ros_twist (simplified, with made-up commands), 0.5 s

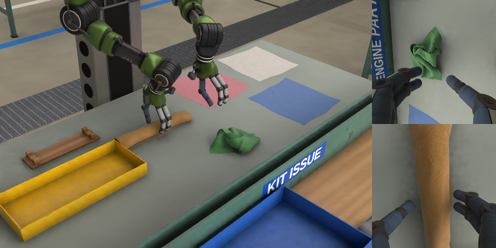R 283 -115 830, 4 0 -100, 100 -4 4, 65, tips 0 -42 145, 12 40 147, -12 40 147. L 432 31 931, 48 -1 -88, -88 2 -48, 40, tips 0 29 146, 12 -28 147, -12 -28 147. Base. Camera 1316 -1024 1724, -58 60 -54, 71 70 2

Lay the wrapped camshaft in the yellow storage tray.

right_twist: {linear: {x: 0.000, y: -0.001, z: -0.009}, angular: {x: 0.01, y: 0.03, z: 0.00}}
right_gripper: {position: 0.066}
right_thumb: {thumb_x: 0.000, thumb_y: 0.000, thumb_z: 0.000}
right_index: {index_x: 0.000, index_y: 0.000, index_z: 0.000}
right_middle: {middle_x: 0.000, middle_y: 0.000, middle_z: 0.000}
left_twist: {linear: {x: 0.000, y: 0.000, z: 0.000}, angular: {x: 0.00, y: 0.00, z: 0.00}}
left_gripper: {position: 0.040}
left_thumb: {thumb_x: 0.000, thumb_y: 0.000, thumb_z: 0.000}
left_index: {index_x: 0.000, index_y: 0.000, index_z: 0.000}
left_middle: {middle_x: 0.000, middle_y: 0.000, middle_z: 0.000}
cmd_vel: {linear: {x: 0.000, y: 0.000}, angular: {z: 0.000}}
